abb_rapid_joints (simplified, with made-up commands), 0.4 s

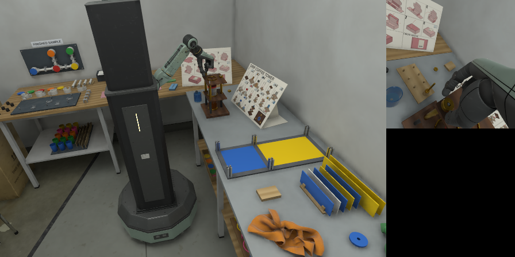R joints 81 8 127 13 -99 -15, 216 -455 263, 0 0 -100, 51 -86 0, 13, tips 6 34 149, 34 77 151, 8 54 84, -14 51 75. Torso joints 726. Base. Camera -1389 -131 885, 83 -11 -54, -18 -98 -7
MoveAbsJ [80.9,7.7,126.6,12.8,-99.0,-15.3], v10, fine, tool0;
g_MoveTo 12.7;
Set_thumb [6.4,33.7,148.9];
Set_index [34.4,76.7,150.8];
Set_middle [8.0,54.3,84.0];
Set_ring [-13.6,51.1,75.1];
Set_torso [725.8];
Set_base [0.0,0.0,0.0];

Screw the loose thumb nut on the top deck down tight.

g_MoveTo 0.5;
Set_thumb [9.3,48.9,147.1];
Set_index [32.7,60.6,148.1];
Set_middle [8.0,54.2,83.1];
Set_ring [-13.5,51.1,75.2];
Set_base [0.1,0.0,0.0];
